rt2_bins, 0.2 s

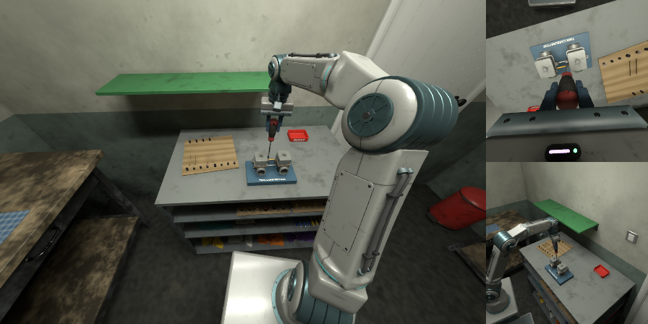R 569 114 295, 5 0 -100, -4 100 0, 31. Camera 3 161 672, 69 9 -72, 13 -99 0

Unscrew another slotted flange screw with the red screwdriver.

0 128 130 128 128 128 43 203
